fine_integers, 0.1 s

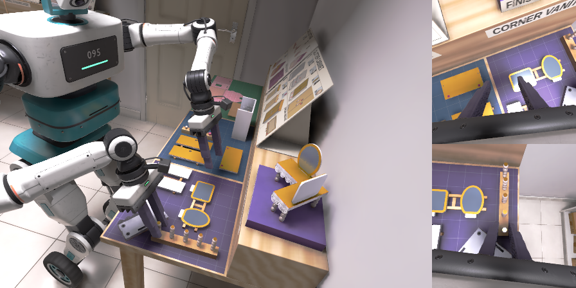R 516 -205 849, 39 3 -92, 8 -100 0, 26. L 546 64 914, 35 0 -94, -2 -100 -1, 67. Base. Camera 734 -554 1441, -24 77 -59, 91 40 15
51603,-20509,84935,-30626,-1239,-6207,2550,54567,6442,91376,-30903,371,-5540,6679,0,0,0

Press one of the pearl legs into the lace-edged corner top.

51582,-20497,84961,-30625,-1244,-6200,0,54573,6441,91375,-30904,370,-5540,6679,-14,-1,2
